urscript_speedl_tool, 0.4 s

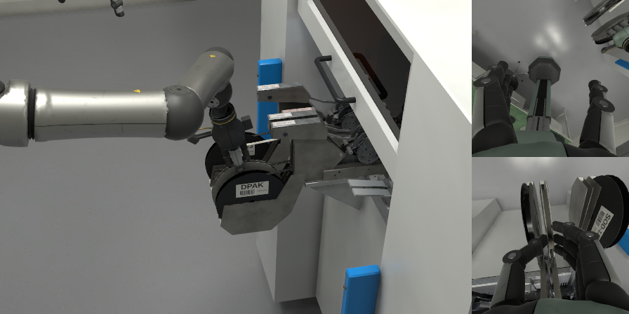R 7 1159 1494, 23 96 13, -20 -8 98, 4, tips 0 -11 144, 23 10 146, 0 10 146, -23 11 146. L -317 783 1599, 0 100 0, 83 0 -56, 126, tips 0 76 145, 23 -74 147, 0 -74 147, -23 -74 147. Camera 2053, 0 61 80, 100 0 0

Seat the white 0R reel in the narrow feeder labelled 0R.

speedl(in_tool([0.094, 0.016, -0.144, 0.00, 0.00, 0.00]), a=5) # right
rq_move(255) # right
set_thumb([0.000, 0.000, 0.000]) # right
set_index([0.000, 0.000, 0.000]) # right
set_middle([0.000, 0.000, 0.000]) # right
set_ring([0.000, 0.000, 0.000]) # right
speedl(in_tool([-0.001, 0.000, 0.000, 0.00, 0.00, 0.00]), a=5) # left
rq_move(0) # left
set_thumb([0.000, 0.000, 0.000]) # left
set_index([0.000, 0.000, 0.000]) # left
set_middle([0.000, 0.000, 0.000]) # left
set_ring([0.000, 0.000, 0.000]) # left
